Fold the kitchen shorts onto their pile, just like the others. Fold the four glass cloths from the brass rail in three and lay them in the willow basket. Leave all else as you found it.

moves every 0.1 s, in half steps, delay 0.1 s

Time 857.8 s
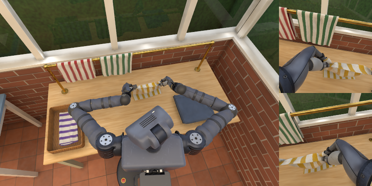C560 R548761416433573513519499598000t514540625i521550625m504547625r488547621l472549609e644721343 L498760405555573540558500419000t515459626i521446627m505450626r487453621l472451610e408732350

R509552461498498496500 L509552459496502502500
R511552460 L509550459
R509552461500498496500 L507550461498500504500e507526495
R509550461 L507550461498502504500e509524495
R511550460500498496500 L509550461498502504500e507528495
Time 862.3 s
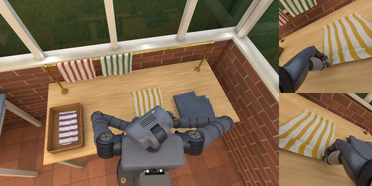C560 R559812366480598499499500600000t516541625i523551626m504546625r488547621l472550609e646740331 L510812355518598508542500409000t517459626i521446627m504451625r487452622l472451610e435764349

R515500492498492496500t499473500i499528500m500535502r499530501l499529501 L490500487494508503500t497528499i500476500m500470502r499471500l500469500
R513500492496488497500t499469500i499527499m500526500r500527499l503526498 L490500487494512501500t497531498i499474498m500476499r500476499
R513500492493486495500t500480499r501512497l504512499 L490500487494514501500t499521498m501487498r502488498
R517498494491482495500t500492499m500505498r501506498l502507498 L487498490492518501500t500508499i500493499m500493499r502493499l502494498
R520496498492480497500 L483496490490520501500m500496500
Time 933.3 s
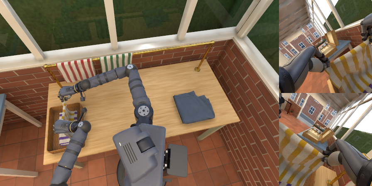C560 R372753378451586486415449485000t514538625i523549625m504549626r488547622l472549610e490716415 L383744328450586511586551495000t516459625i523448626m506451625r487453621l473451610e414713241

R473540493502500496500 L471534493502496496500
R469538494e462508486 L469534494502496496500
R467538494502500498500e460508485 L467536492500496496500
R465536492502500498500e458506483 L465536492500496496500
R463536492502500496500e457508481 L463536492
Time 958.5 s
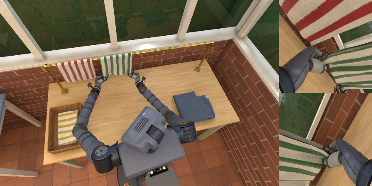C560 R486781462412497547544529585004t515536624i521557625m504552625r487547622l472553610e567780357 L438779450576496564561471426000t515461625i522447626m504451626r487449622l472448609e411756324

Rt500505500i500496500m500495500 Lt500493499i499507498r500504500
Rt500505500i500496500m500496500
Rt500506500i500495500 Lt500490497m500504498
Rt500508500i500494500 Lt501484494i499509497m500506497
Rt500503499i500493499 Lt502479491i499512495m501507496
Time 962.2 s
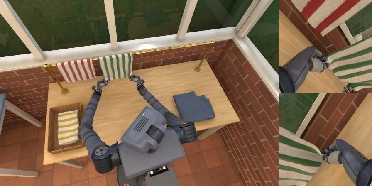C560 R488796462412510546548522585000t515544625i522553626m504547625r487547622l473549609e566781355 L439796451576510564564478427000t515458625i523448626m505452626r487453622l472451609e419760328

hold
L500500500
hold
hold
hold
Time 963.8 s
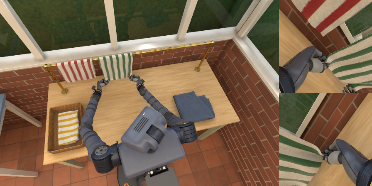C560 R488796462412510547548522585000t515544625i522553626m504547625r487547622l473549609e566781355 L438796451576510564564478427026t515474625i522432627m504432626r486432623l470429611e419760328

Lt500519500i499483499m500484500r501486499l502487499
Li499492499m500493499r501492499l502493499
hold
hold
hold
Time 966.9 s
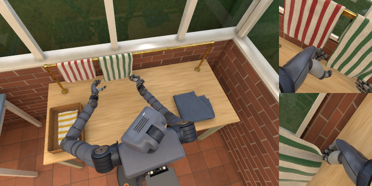C560 R488796462412510546548522585000t515544625i522553626m504547625r487547622l473549609e566781355 L432777429554544571572518434050t515485625i521420625m504421625r487420622l473418609e397755303

L507472493507502525500
L507472493505502526500
L505472493505502526500
L505470495507502525500e490482501
L507470495507504525500
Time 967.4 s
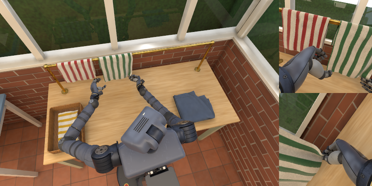C560 R488796462412510547548522585000t515544625i522553626m504547625r487547622l473549609e566781355 L433770427544552573564539434050t515485625i521420625m504421625r487420622l473418609e395752303

L505468495507502525500
L507468495507502527500
L508466497505502528500
L508464499505502526500
L506462499507502525500
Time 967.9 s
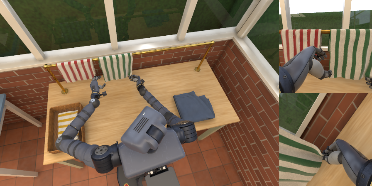C560 R488796462412510547548522585000t515544625i522553626m504547625r487547622l473549609e566781355 L435760426531557576550559436050t515485625i521420625m504421625r487420622l473418609e393748304

L506460499507502525500
L506456499505502526500e489468509
L508450501503502524500
L509436505494502521500
L511420511484502518500
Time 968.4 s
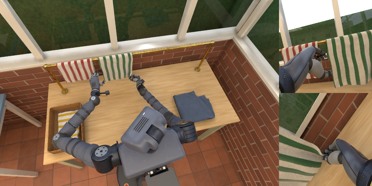C560 R488796462412510547548522585000t515544625i522553626m504547625r487547622l473549609e566781355 L436746427519562576534568435050t515485625i521420625m504421625r487420622l473418609e390739307

L512402519480500519500
L515394522480500519500e502398550
L514394529480500517500e512398553
L510400531480500517500e518406550
L508422533480500517500
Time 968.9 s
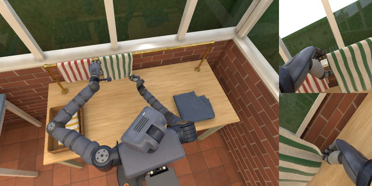C560 R488796462412510547548523585000t515544625i522553626m504547625r487547622l473549609e566781355 L439720434508577563524560424050t515485625i521420625m504421625r487420622l473418609e392713320

L502448536480498517500
L497474543477498511500
L492494549474498503500
L488504554476498499500
L490510552480496498500
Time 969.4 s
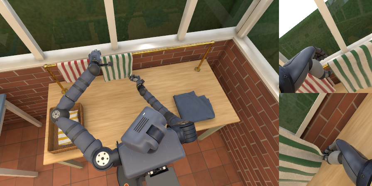C560 R488796462412510547548522585000t515544625i522553626m504547625r487547622l473549609e566781355 L437716445502589546522544413050t515485625i521420625m504421625r487420622l473418609e402702332

L493512541486496500500
L493512529490498501500
L496506515
hold
L500500498
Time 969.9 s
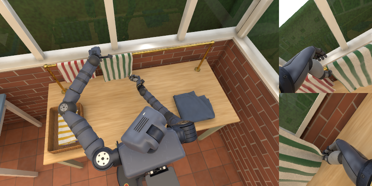C560 R488796462412510547548523585000t515544625i522553626m504547625r487547622l473549609e566781355 L436719451501592538523537410050t515485625i521420625m504421625r487420622l473418609e408701338

hold
Rt502517493r500501500l499501500
Rt501506497i498497498m499505500r499508501l498506501
Rt500486500i499513500m499522503r499522501l497521502
Rt500472501i499525500m499532502r498532501l499528500
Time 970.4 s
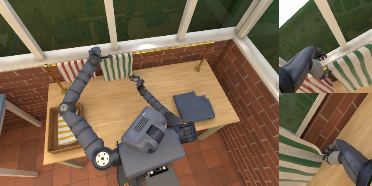C560 R488796462412510546548523585000t514543624i521556626m504553626r486555623l471556611e566781355 L436719451501592539523537410050t515485625i521420625m504421625r487420622l473418609e408701338

Rt501469500i499521499m500523499r501521500l501522499
Rt501480500i500516499m501512498r502509498
Rt500493499i500506499m501505498r502504498l502507499
hold
hold
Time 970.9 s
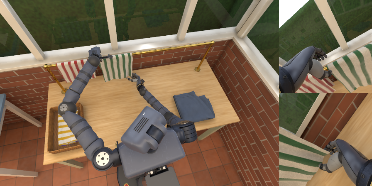C560 R488796462412510547548522585050t515514624i521579625m504579625r488578621l472581610e566781355 L436719451501592539523537410050t515485625i521420625m504421625r487420622l473418609e408701338

hold
Rr500501500
R502500500
hold
R504500500
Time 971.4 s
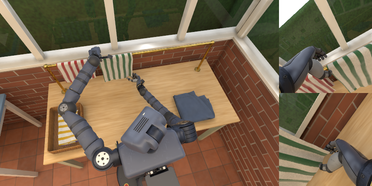C560 R489796462412510547548523585050t515514624i521579625m504579625r488580621l473582609e566781355 L436719451501592539523537410050t515485625i521420625m504421625r487420622l473418609e408701338

R506500501
R512500503
R517500504
R519500504
R521500504
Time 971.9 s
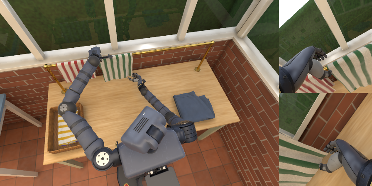C560 R492796463412510547548522585050t515514624i521579625m504579625r488580621l473582609e569781356 L436719451501592539523537410050t515485625i521420625m504421625r487420622l473418609e408701338

R525500505
R527498503
R521494491500502496500
R515488478499504492500
R518480462497506488500
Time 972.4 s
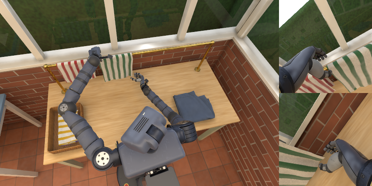C560 R498794460414514548550521584050t515514624i521579625m504579625r488580621l473582609e576781355 L436719451501592539523537410050t515485625i521420625m504421625r487420622l473418609e408701338

R522476447496508486500
R522470445496510482500
R516468452495510478500
R510466467503504477500
R504468479512496478500
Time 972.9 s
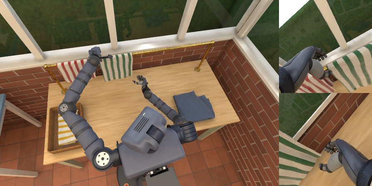C560 R503787449421530554559512580050t515514624i521579625m504579625r488580621l473582609e585782351 L436719451501592539523537410050t515485625i521420625m504421625r487420622l473418609e408701338

R501470488513494478500
R501470490513494478500
R501472490513494478500
R499474488514494480500
R499474488514494480500
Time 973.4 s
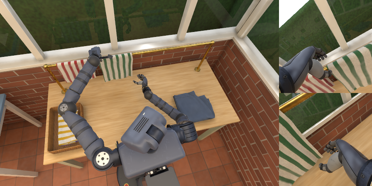C560 R503781446424538553555492583050t515514624i521579625m504579625r488580621l473582609e589780353 L436719451501592539523537410050t515485625i521420625m504421625r487420622l473418609e408701338

R499474490513494478500 L500500500
R499474490513492478500e518482516
R499474492513492478500e518482518
R499474492513494478500e514484516
R497474492514494480500e512486515
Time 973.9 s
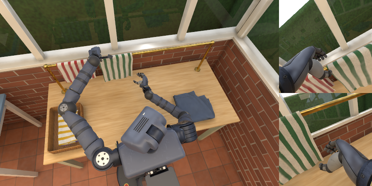C560 R503773443430547554545469584050t515514624i521579625m504579625r488580621l473582609e593776357 L436719451501592539523537410050t515485625i521420625m504421625r487420622l473418609e408701338

R495472493514494480500e512484515
R495474493513494478500
R495470495515494478500
R495470495513494478500
R495470495513494478500
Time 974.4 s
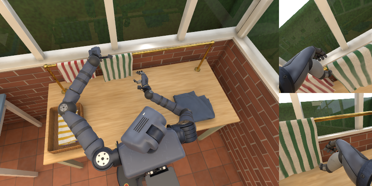C560 R502766442437553557532451581050t515514624i521579625m504579625r488580621l473582609e595772361 L436719451501592539523537410050t515485625i521420625m504421625r487420622l473418609e408701338

R495468495513492478500
R495466495514492480500
R495464495514494480500e509474523
R494462497513494478500
R494460499513494478500
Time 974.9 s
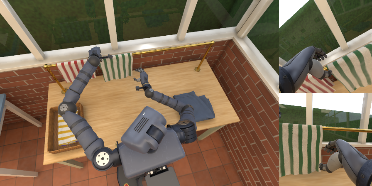C560 R501758441444557560518437576050t515514624i521579625m504579625r488580621l473582609e598765366 L436719451501592539523537410050t515485625i521420625m504421625r487420622l473418609e408701338

R492456497510494479500
R492450499506496479500
R488432503499498478500e487448546
R485416508493498477500e476434555
R481400512489500477500e463422561
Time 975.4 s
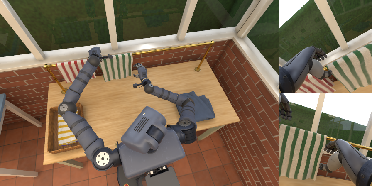C560 R498739442456567559500434575050t515514624i521579625m504579625r488580621l473582609e595754377 L436719451501592539523538410050t515485625i521420625m504421625r487420622l473418609e408701338

R478394517489500477500
R476398521489500477500
R479408525489500477500
R481430528489500477500
R484454532489502479500
